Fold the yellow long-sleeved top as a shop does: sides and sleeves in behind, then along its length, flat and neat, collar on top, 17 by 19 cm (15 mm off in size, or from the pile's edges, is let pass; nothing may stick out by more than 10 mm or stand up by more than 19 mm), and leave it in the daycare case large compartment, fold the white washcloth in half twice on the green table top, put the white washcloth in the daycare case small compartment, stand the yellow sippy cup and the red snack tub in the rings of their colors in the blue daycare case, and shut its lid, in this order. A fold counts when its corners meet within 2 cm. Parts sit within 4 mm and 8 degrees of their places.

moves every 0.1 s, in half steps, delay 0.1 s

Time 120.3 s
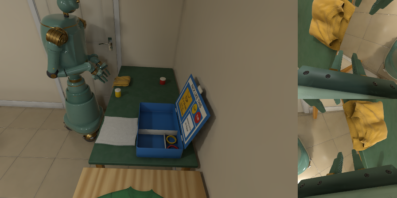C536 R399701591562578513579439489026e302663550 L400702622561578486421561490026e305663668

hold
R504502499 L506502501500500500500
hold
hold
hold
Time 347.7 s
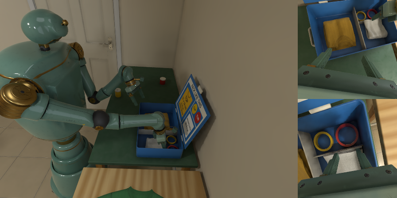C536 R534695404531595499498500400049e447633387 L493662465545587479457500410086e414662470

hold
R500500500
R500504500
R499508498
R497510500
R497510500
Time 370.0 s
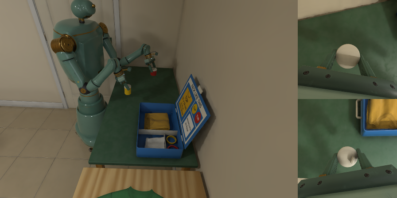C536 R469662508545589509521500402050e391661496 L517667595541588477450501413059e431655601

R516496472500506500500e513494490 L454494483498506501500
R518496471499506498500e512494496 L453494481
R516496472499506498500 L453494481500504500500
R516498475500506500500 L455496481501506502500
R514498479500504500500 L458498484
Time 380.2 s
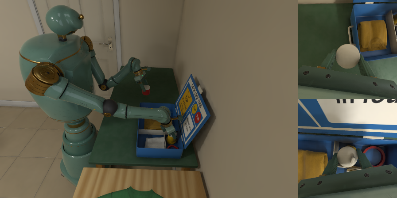C536 R549692423543589514530500405050e453634412 L503665510545588485468500405059e421662512

R499508498
R499508498
R500498500
R499498498
hold
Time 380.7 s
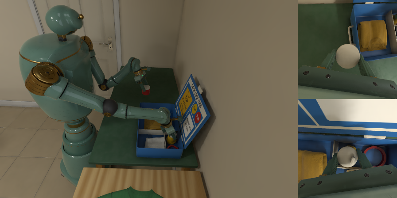C536 R549693423543589514530500405050e453634412 L503665510545588485468500405059e421662512

hold
hold
hold
R500498500500500500510
hold
hold
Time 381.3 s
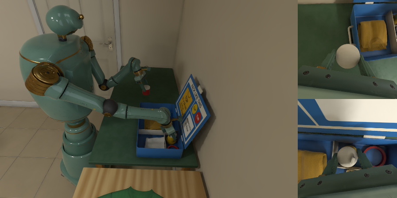C536 R549693423543589514530500405060e454634411 L503665510545588485468500405059e421662512

R497500500
hold
R498500501500500500492
R500498500
hold
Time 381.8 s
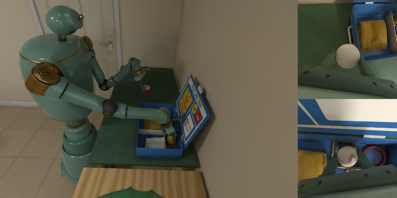C536 R549693423543589514530500405052e453634412 L503665510545588485468500405059e421662512

R500498500500500500505
hold
hold
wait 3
R493486498
R488470497
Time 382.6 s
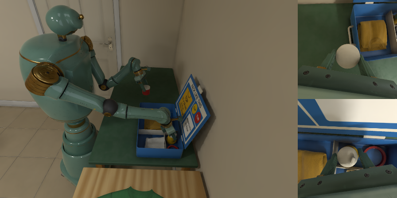C536 R549693423543589514530500405057e453634412 L503665510545588485468500405059e421662512

R481452495
R475442494500498500504
R472436494
R471436492e482522496
R467446487e483522488
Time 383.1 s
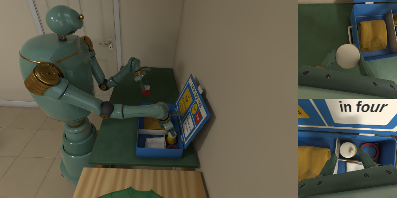C536 R543679421543589514531500405061e447641413 L503665510545588485468500405059e422662512

R462458484498498501500
R453464478
R448466475500496503500
R442470471498496504500
R439474466498496504500e473530458
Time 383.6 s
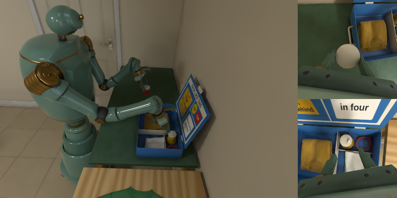C536 R532669416543589514532500405061e440649409 L503665510545588485468500405059e421662512

R436478463e469530450
R434480463500496503500
R435482464500496503500
R436484466499496506500
R438486465499496506500
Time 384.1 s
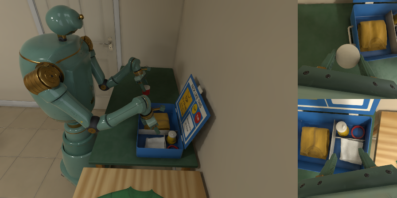C536 R515664407541590515535499406061e432656396 L503665510545588485468500405059e421662512

R439486466e470512435
R439488466498496504500
R437488467499496506500
R436490466499496506500
R438492465499496506500
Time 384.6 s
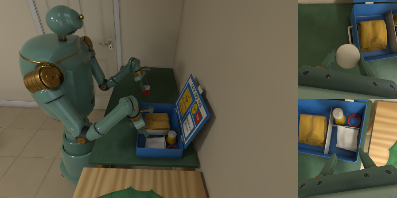C536 R499660398538591515538500407061e423658380 L503665510545588485468500405059e422662512

R442494467498496504500
R448494472
R459496479500498503500
R472498484
R485500491500498503500
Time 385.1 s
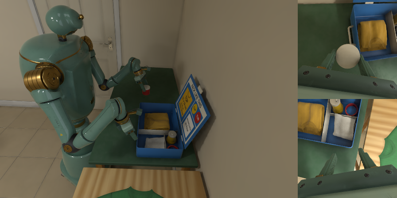C536 R486659391536592515540500408061e415658371 L503665510545588485468500405059e422662512

hold
hold
hold
B500498496
B501493484
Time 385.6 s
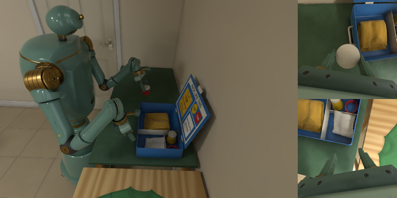C536 R485659391535593515541500409061e414658369 L503665510545588485468500405059e422662511

B501486468
B501479452
B501474440
B502470432
B502468429
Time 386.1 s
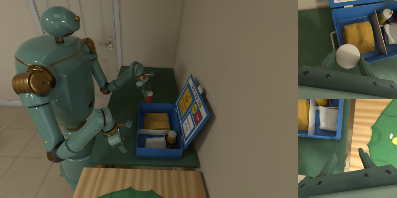C536 R474659365536593510526500403061e398658353 L509665480542588478454500411059e430662492

B501469431
B501473438
B501478450
B501485465
B501492482
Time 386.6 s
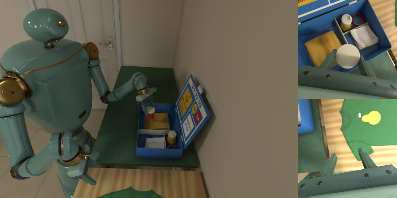C536 R451659333538593502505500400061e376658338 L510665438536588470436500423059e435662468

hold
hold
hold
hold
L507500490
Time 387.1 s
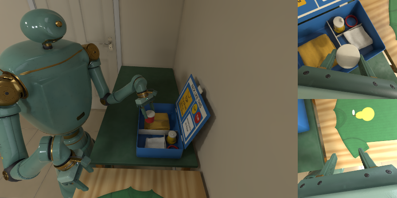C536 R449659330538593501503500400061e376658338 L510665434536588469434500424059e436662467

L518500481
L530502470
L538504464
L543504457e522478463
L543506457
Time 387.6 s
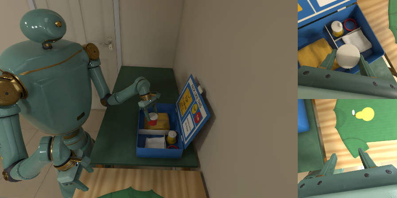C536 R449659330538593501503500400061e376658338 L517666428535588469434500425059e440658459

L543506457
L541508458500502497500
L541508458
L541510458
L542510460500500500500e530470477
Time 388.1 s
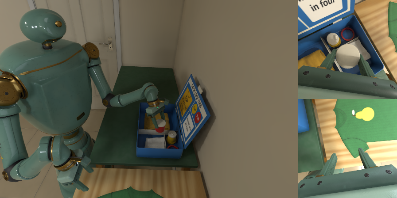C536 R449659330538593501503500400061e376658338 L528669416535588469434500425059e446650450

L544510459e533468480
L546510457e533466480
L547512456e534462479
L545516460e532460483
L540520467e530462487
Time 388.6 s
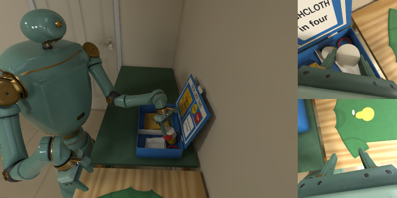C536 R449659330538593501503500400061e376658337 L540672405534589469433500425059e455641444

L531524474e525470493
L524528482
L515526491
L509522495
hold
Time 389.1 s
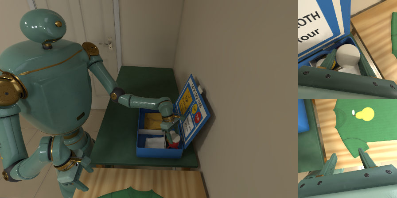C536 R449659330538593501503500400061e376658338 L547679400535589469433500425059e460635443

L501502502
hold
hold
L500500503
L501502502
L502504503
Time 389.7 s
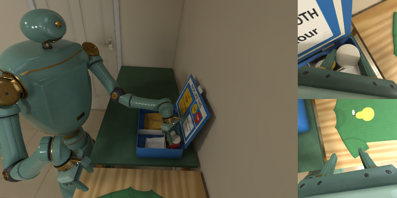C536 R449659330538593501503500400061e376658338 L547681400535588469433500425059e460635444

L504506505
L501510504
L500510503
L500508503
L500508503
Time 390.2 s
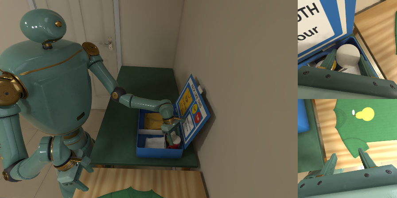C536 R449659330538593501503500400061e376658338 L548683401535588469433500425059e461635444

L498510501
L499510498
L499510498
L500508500
L498510501
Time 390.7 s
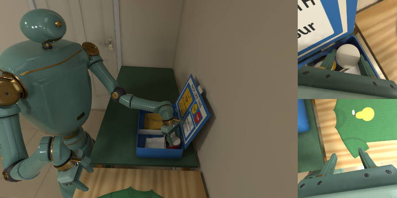C536 R449659330538593501503500400061e376658338 L548686400535588469433500425059e461635444

L498510501
L498510501
L500510500
L500510500
L498510501
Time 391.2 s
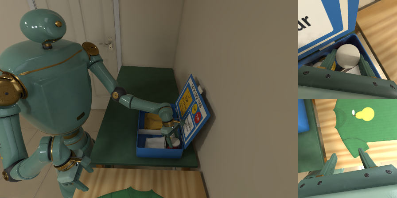C536 R449659330538593501503500400061e376658338 L548689400535588469433500425059e461635445

L498510501
L498510501
L500510500
L500508500
L500506500
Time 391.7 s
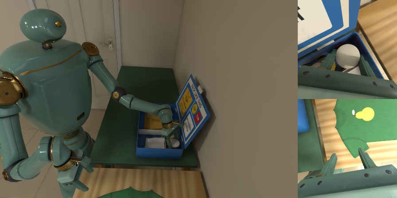C536 R449659330538593501503500400061e376658338 L548692400535588469433500426059e462635445

L498504501
L500502503
hold
L500500500
hold
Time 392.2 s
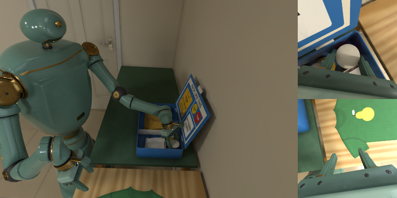C536 R449659330538593501503500400061e376658338 L548693401535588469433500425059e462635445

hold
hold
L497500500
L497502500
L499504498
L500504500
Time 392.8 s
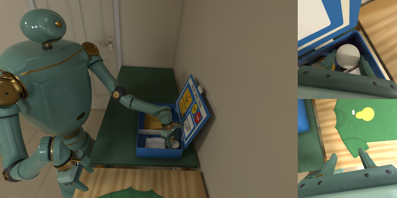C536 R449659330538593501503500400061e376658338 L548694400535588469433500425059e462635445

L500504500
L498504501
L498504501
L498504501
L500504500
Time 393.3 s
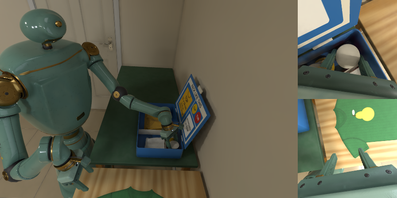C536 R449659330538593501503500400061e376658338 L548695400535588469433500425059e462634445

L500504500
L500502500
L500502500
L498504501
L498506501
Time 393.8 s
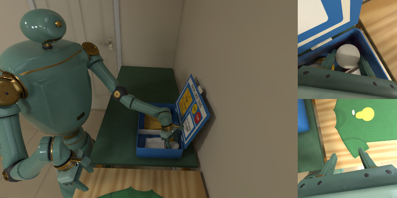C536 R449659330538593501503500400061e376658338 L548697400535588469433500426059e463634446

hold
L500504500
L500506500
L500498500
hold
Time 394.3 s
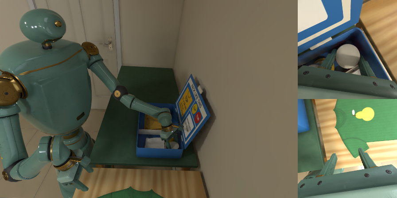C536 R449659330538593501503500400061e376658338 L548697400535588469433500425059e463634446

hold
hold
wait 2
L498500501500500500510
hold
hold
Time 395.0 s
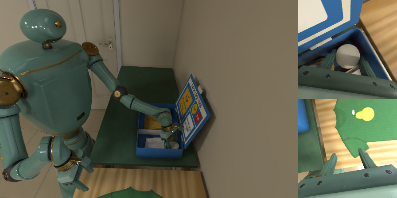C536 R449659330538593501503500400061e376658338 L548697400535588469433500425069e463634446

hold
hold
L500498500
hold
L500498500500500500496
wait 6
L495488504
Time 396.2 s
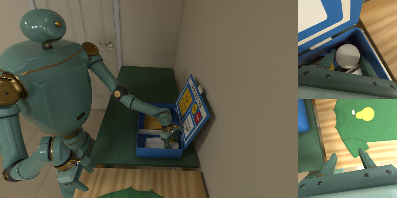C536 R449659330538593501503500400061e376658338 L548697400535588469433500426065e463634446

L489474509
L484456512
L480446513
L479440516
L481440517500498500503
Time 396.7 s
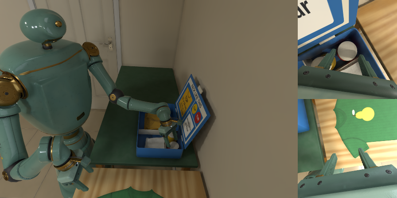C536 R449659330538593501503500400061e376658338 L543685404535588469434500425065e456640444

L483440521498492497500e476524505
L482442526495484494503e476532518
L480444530495480494500e478534524
L483442533495480494504e485530529
L487444533494480492500e487522523
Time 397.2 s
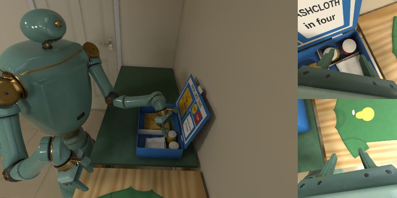C536 R449659330538593501503500400061e376658338 L539671410544585471444501417075e450647448

L491446535494480492500e490514513
L498444534494480492500
L506442534495480491504
L512442531497482490500e513502520
L512442531496482488500e520504530
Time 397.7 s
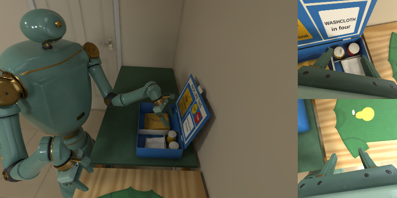C536 R449659330538593501503500400061e376658338 L539657419555580476459501409079e449649451

L513442533496484488500
L514442532496484488500
L519442531497484487500
L520444533496482488504e517490502
L523442533496482488500e520486503
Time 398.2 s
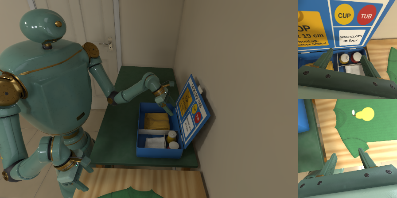C536 R449659330538593501503500400061e376658338 L543642427567572482474501404082e453648453

L524442532497482487500e523484500
L525446529497484490500
L525452526497486490500
L522462519498490491500
L515474513498494494500
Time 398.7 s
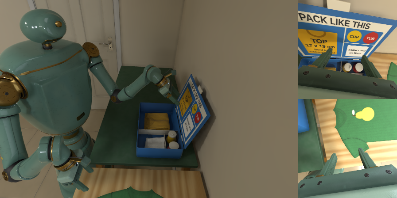C536 R449659330538593501503500400061e376658337 L550629434575565490487500401083e458644453

L508486507499496496500
L502496503
hold
hold
L507492502
L518484507500498497500
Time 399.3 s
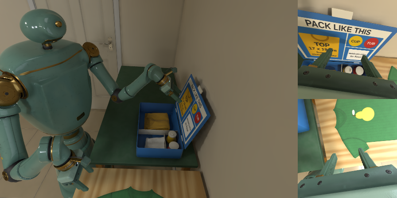C536 R449659330538593501503500400061e376658338 L551627435576564491488500401083e459643452

L530478510499494496500
L540472512500492493500
L543468513500494493500e529474505
L544466514500494493500e529472508
L544466514500494493500e526470505
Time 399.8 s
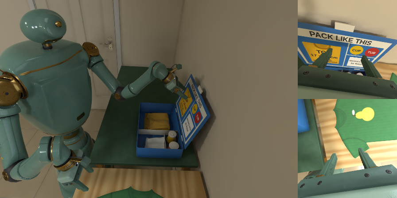C536 R449659330538593501503500400061e376658338 L560621438580560495493500400083e466637453

L543468513500494493497e524470502
L540472512500494493500e522474503
L536474510500494493500
L526478508500496493500
L516484505
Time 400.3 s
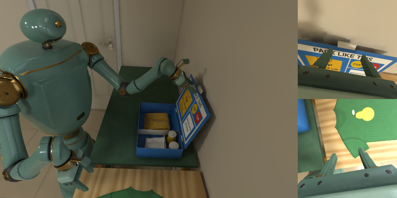C536 R449659330538593501503500400061e376658338 L571614441583556499499500400080e471630453

L508492504500498497500
hold
hold
hold
L503502500
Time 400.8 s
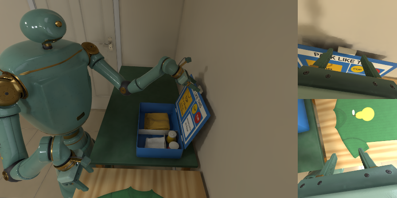C536 R449659330538593501503500400061e376658338 L572612441584554500500500400080e472629453

L507504500500500500497
L513508500
L516510501500500500496
L517512502
L518510501
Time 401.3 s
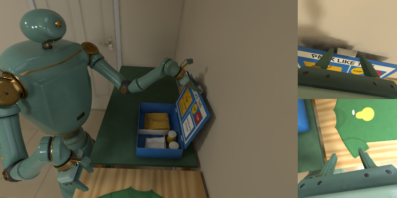C536 R449659330538593501503500400061e376658338 L576615441584554500500500400074e472628454

L516510501
L513510500
L510508500
L507504500500500500497
L503500500
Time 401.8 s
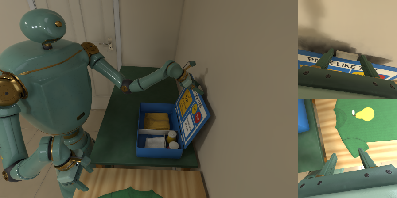C536 R449659330538593501503500400061e376658338 L579617441584555500500500400071e473626454

hold
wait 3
L500500500499500498497
L500500500499500498496
hold
L498498501500500500497
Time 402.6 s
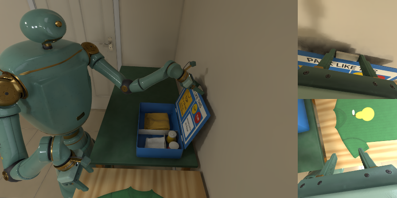C536 R449659330538593501503500400061e376658338 L580617441584554500500500400067e473627454

hold
L498498501500500500497
hold
L500500500500500500497
hold
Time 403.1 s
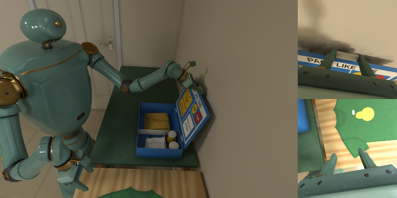C536 R449659330538593501503500400061e376658338 L580617441584554500500500400060e473627454

hold
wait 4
L493498500
L487496500
L477494500
L470492500
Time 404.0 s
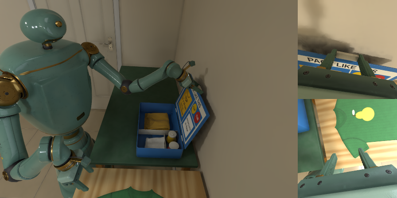C536 R449659330538593501503500400061e376658338 L577617441584554500500500400060e472628453

L463492501
L459492499500502503500
L457492500
L457494500
L457494500
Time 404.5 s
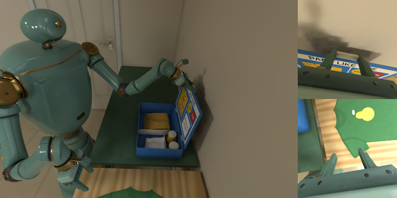C536 R449659330538593501503500400061e376658338 L567615441584555500500500400060e468633452

L457496500
L457498500
L457498500
L457500500
L457502500
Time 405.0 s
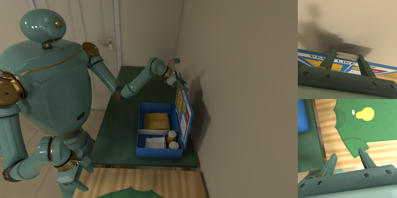C536 R449659330538593501503500400061e376658338 L556615441584555500500500400060e462638450

L462502499
L467502500e486514501
L474502499500500503500
L480502500
L490500500
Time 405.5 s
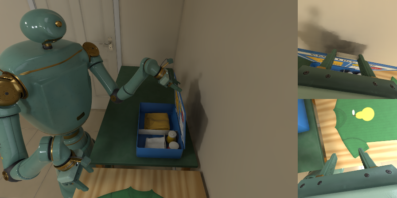C536 R449659330538593501503500400061e376658338 L548616441583556500500500400060e458642449

hold
hold
L493500500
L486502501
L476504501
L467506500e488518514
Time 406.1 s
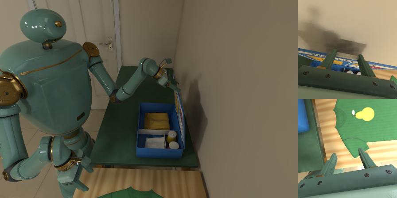C536 R449659330538593501503500400061e376658338 L546616441583556500500500400060e456643449

L460510500e491526527
L457512500e484526522
L456516501500500503500
L456516501
L457518500499500506500
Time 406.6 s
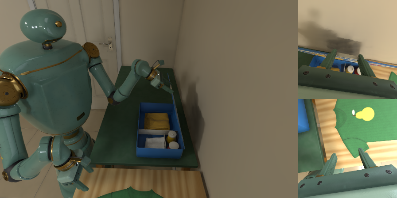C536 R449659330538593501503500400061e376658337 L535619441583556500500500400060e450649452

L457520500e480518513
L458522502499500506500e486522528
L458524502499500506500e483520523
L460526500499500506500
L461526502499500506500
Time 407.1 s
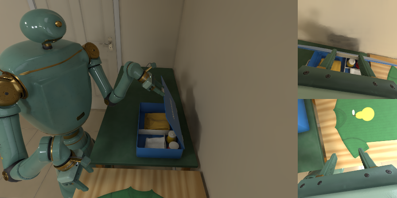C536 R449659330538593501503500400061e376658338 L524624441581559500500500400060e444655456

L463528501499500506500
L463528501499500506500
L463530501499500506500
L466530501499500506500e475518524
L466532501498500507500e486520541
